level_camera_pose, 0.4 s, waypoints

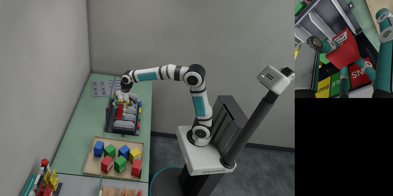R -47 1013 1059, -12 99 0, -99 -12 5, 47, tips 0 -31 147, 90 -29 145, 18 26 146, -18 26 147, -89 -29 145. Base. Camera 1228, 9 65 75, 99 -13 0
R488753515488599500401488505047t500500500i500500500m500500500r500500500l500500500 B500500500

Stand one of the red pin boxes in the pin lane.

R488754515488599500401488505032t500509496m497494498r504493497l499500500
